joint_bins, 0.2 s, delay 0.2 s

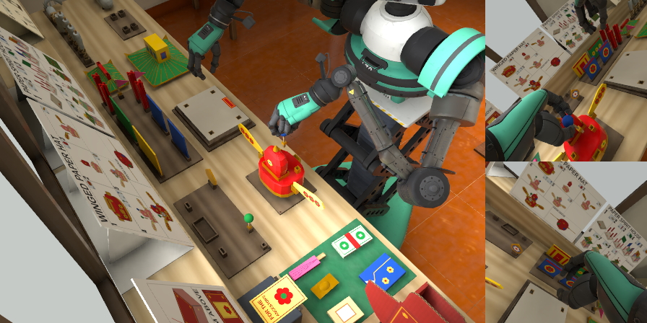R joints 97 76 -70 123 -108 78 -134, 492 -269 263, 6 0 -100, 100 1 6, 22, tips 15 28 125, 24 65 125, 6 65 125, -10 40 66, -21 39 60. L joints 58 28 -50 135 33 -98 49, 418 -4 198, 15 -8 -99, -90 40 -17, 20, tips 16 -30 124, 24 -64 125, 7 -66 126, -10 -40 63, -21 -39 57. Torso joints 235. Base. Camera 921 594 1057, -32 -53 -79, -82 57 -5

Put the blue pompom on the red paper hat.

128 128 128 127 128 128 128 60 128 128 128 128 128 128 128 128 128 128 128 128 128 128 128 127 128 126 127 125 130 128 13 128 128 128 128 128 128 128 128 128 128 128 128 128 128 128 128 128 128 128
